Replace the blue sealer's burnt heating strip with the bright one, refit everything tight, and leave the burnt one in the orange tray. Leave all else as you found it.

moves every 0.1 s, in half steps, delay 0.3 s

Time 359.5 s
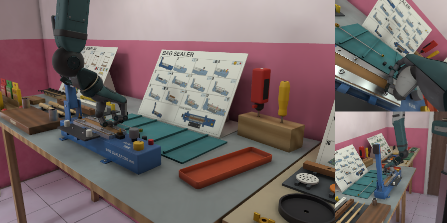C516 R459570452500600507582496557000t516536606i520555608m506544570e444431434

Rt495501500i503499500
Rt494499500i504502500
Rt496498499
Rt501497500i500504500
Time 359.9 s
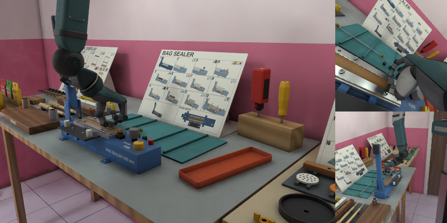C516 R459570452500600507582496557000t514537606i523554608m506544570e444431434

Rt506497500i495504500
Rt509497500i492504500
Rt507499499i493501499
Rt504502499i497497499
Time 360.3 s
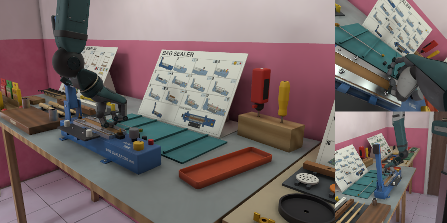C516 R459571452500600506582496557000t509536606i526556608m506544570e444432434

Rt502506498i500492497
Rt501509498i501490497
Rt499507498i501492497
hold
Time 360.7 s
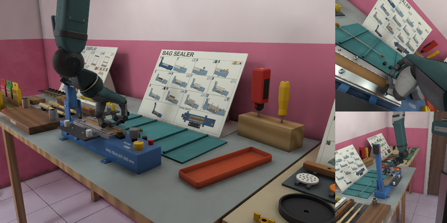C516 R459571452500600506582496557001t518535605i519558608m506544570e444432434

Rt499508497
Rt498508496i502492496
hold
Rt498509496
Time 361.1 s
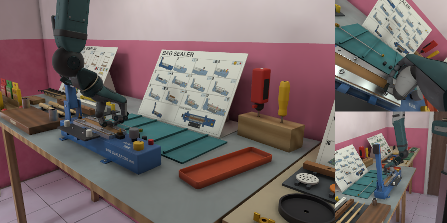C516 R459570452500600506582496557000t518536606i519555608m506544570e444431434

Ri502492497
Rt499509497
Ri501491496
Rt497502499i502499499
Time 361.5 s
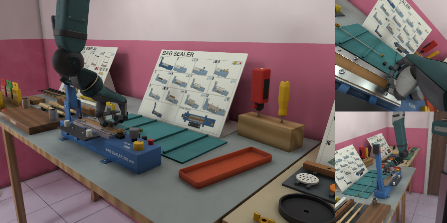C516 R459570452500600506582496557000t515537606i520555608m506544570e444431434

Rt495499499i503502499
Rt496497500
Rt499497500i500504500
Rt504497500i496504500
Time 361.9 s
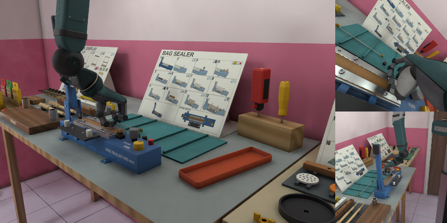C516 R459570452500600506582496557000t512538606i526553608m506544570e444431434

Rt508497500i493504500
Rt509498500i493503500
Rt506500500i496499500
Rt503504499i499494499
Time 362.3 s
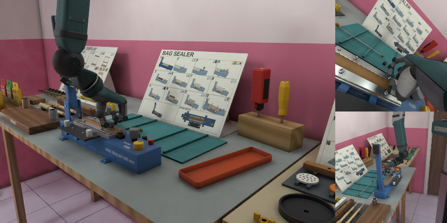C516 R459571452500600506582496557000t510536606i526557608m506544570e444432434

Rt501508498i501490498
Rt499509497i501491497
hold
Rt498508497
